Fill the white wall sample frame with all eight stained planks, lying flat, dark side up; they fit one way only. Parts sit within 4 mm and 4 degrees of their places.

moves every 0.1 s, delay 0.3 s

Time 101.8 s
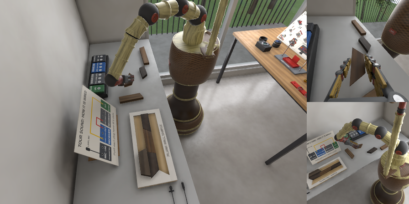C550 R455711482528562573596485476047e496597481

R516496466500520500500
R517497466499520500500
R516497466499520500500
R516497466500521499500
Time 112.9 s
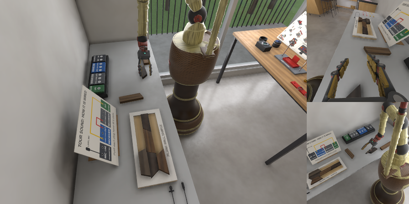C550 R485713504510558419405482476064e498571556

R493511548501499499500
R495515536
R496514522501499500500
Re479506513
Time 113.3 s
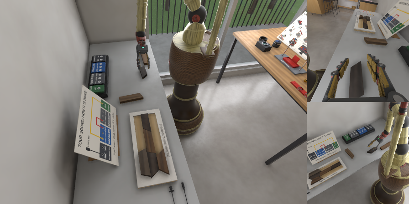C550 R481716528510557419405482475064e497574574

R501501501
hold
hold
hold
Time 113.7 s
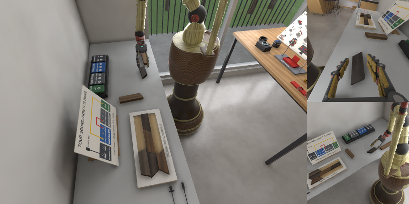C550 R479721536512558419405483474064e495580582

hold
R500499498
R500499498
hold
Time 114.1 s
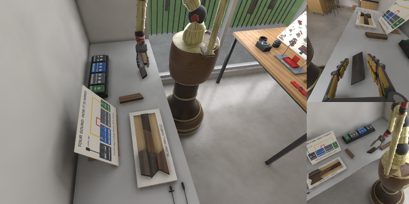C550 R479721536512558419405483474064e495580582

hold
R500503498
R499507496500500499500
R500510496
R500510498
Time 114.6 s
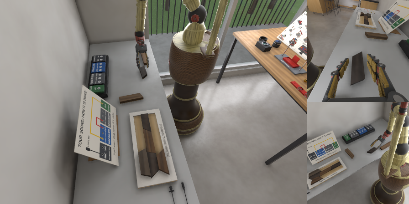C550 R479721536512558419405483474064e495580582

R501509499
R501506500
R502504500
R502502499500500501475
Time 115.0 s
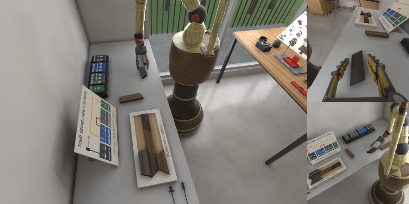C550 R479726534513558419405484474064e493584582

R501500499
hold
R501499500
hold
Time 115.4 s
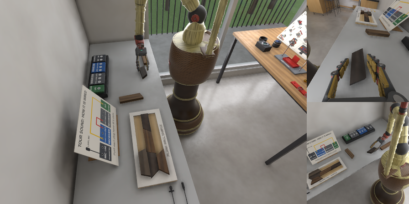C550 R479728535512558419405483474064e492587582

hold
hold
hold
hold
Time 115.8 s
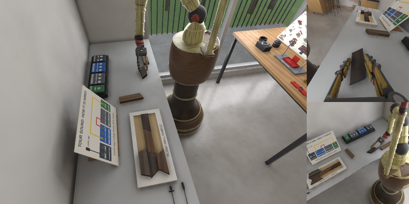C550 R479728535512558419405483474048e492587582

hold
hold
hold
hold
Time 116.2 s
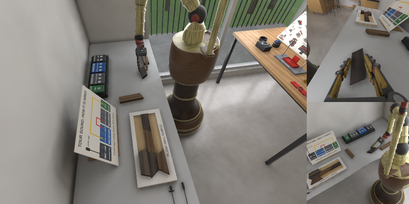C550 R479728535512558419405483474047e492587582

hold
hold
R501498499
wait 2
R501489498
R501478497
R501466493
R501459486
R501462474500501499500
R502470463499502499500
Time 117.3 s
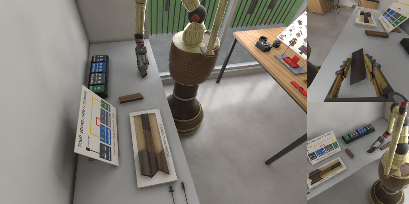C550 R479724534512558419405483474047e494582581

R503482456499502500500
R505491454499502501500
R508498453498503500500
R510501453498503500500
